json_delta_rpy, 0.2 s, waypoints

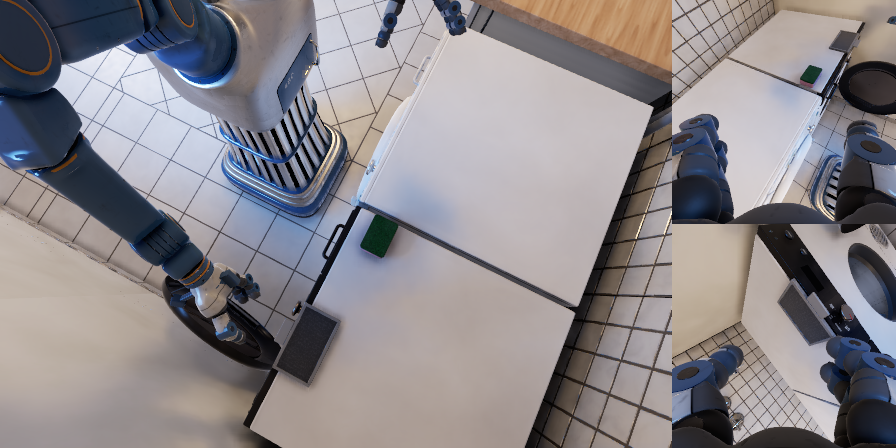R 379 -575 1031, 68 -31 -66, -37 63 -68, 77, tips 0 -50 116, 15 49 118, -15 49 118. L 447 53 1146, 49 -64 -60, -82 -56 -7, 115, tips 0 72 116, 15 -71 117, -15 -71 117. Camera 529 -443 1731, -9 15 -98, 89 45 -1

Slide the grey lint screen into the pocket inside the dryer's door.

{"right": {"position": {"x": 8.0, "y": -6.3, "z": -16.2}, "rotation": {"roll": 9.9, "pitch": 2.0, "yaw": -9.4}, "thumb": {"thumb_x": 0.0, "thumb_y": -0.3, "thumb_z": 0.0}, "index": {"index_x": 0.0, "index_y": 0.3, "index_z": 0.0}, "middle": {"middle_x": 0.0, "middle_y": 0.4, "middle_z": 0.0}}, "left": {"position": {"x": 0.1, "y": -0.1, "z": 0.0}}}
